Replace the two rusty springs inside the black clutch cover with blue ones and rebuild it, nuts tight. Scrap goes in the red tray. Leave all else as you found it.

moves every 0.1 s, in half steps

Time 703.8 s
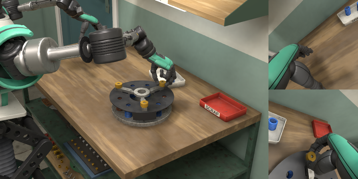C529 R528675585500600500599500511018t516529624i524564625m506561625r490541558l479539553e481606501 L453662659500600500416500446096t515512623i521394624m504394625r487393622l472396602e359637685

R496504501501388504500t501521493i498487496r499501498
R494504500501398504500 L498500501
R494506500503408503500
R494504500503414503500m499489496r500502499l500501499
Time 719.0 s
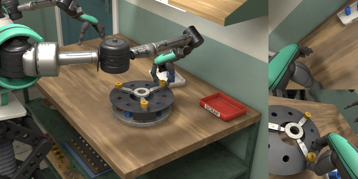C529 R528675585500600500409500542021t513526624i524562626m506562625r490543556l478542551e485625531 L453663659500600500416500446096t515512623i521394624m504394625r487393622l472396602e359637685

R500496497499566498500t501499500i499502500m500502500
R499500498500602497500t501498500i500503500m500502500e501496358
R497500497500624497500t501494500i500508500m500506500r500499502l500499501
R497500497502628499500t501496500i500509499m500508499r500499504l500498504
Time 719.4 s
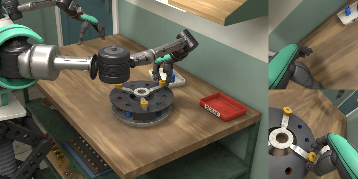C529 R528675584501600498449502586028t514524624i524567626m506566625r490542556l478542551e484623508 L453663659500600500416500446096t515512623i521394624m504394625r487393622l472396602e359637685

R497498500503620500500i500506499m501508499r500498507l501497504e472480392
R497498503503608497500t501500500i500502500m501503500l501499505
R498498504503600497500i500499500r500500503
R497500503502596499500r500500502l500500502
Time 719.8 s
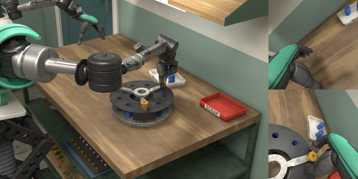C529 R528675584500600499523501597036t515521624i524573625m507573625r490541563l478539556e479620491 L453663659500600500416500446096t515512623i521394624m504394625r487393622l472396602e359636685

R498498501502594499500r500500502l500500502
R498498501500594497500r500500502
R500498500500596497500r500500502l501500502
R501498502500600497500
